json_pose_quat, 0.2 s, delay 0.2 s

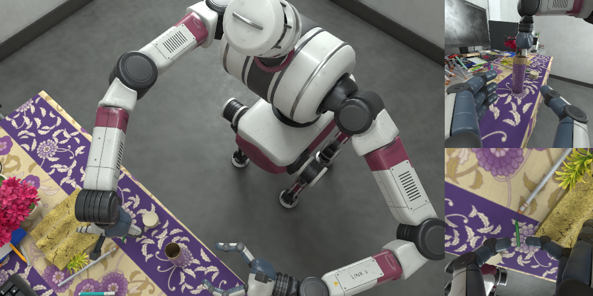R 811 -39 790, 3 -4 -100, 50 -86 5, 21, tips 0 -21 129, 23 102 129, 0 17 131, -23 103 129. L 708 214 836, 44 -90 -7, -90 -44 0, 75, tips 0 47 145, 23 -45 147, 0 -45 147, -23 -45 147. Camera 790 325 1757, -32 -31 -90, -68 73 -1
{"right": {"position": [0.811, -0.039, 0.790], "rotation": [0.024, 0.965, 0.261, 0.007], "gripper": 0.021, "thumb": [0.000, -0.021, 0.129], "index": [0.023, 0.102, 0.129], "middle": [0.000, 0.017, 0.131], "ring": [-0.023, 0.103, 0.129]}, "left": {"position": [0.708, 0.214, 0.836], "rotation": [0.361, 0.620, -0.389, 0.578], "gripper": 0.075, "thumb": [0.000, 0.047, 0.145], "index": [0.023, -0.045, 0.147], "middle": [0.000, -0.045, 0.147], "ring": [-0.023, -0.045, 0.147]}}

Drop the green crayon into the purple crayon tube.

{"right": {"position": [0.813, -0.038, 0.758], "rotation": [0.026, 0.967, 0.253, 0.011], "gripper": 0.018, "thumb": [0.000, -0.019, 0.130], "index": [0.023, 0.103, 0.129]}, "left": {"position": [0.708, 0.214, 0.835], "index": [0.023, -0.046, 0.147], "middle": [0.000, -0.046, 0.147], "ring": [-0.023, -0.046, 0.147]}}
